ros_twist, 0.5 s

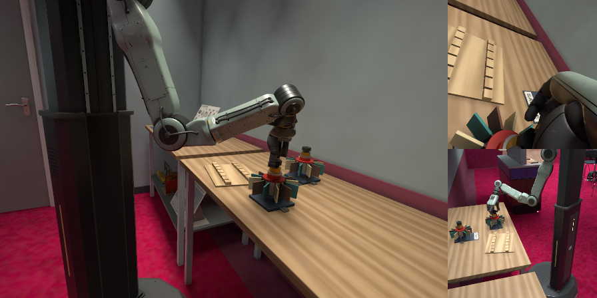R 442 298 140, 0 1 -100, -26 96 1, 27, tips 26 25 129, 22 88 130, 8 53 89, -13 48 80. Base. Camera 623 -440 372, -45 86 -24, 88 47 6

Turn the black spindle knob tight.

twist: {linear: {x: 0.023, y: -0.006, z: 0.001}, angular: {x: 0.00, y: 0.00, z: 0.00}}
gripper: {position: 0.025}
thumb: {thumb_x: -0.005, thumb_y: 0.002, thumb_z: -0.002}
index: {index_x: 0.000, index_y: 0.000, index_z: 0.000}
middle: {middle_x: 0.000, middle_y: 0.000, middle_z: 0.000}
ring: {ring_x: 0.000, ring_y: 0.000, ring_z: 0.000}
cmd_vel: {linear: {x: 0.000, y: 0.000}, angular: {z: 0.002}}
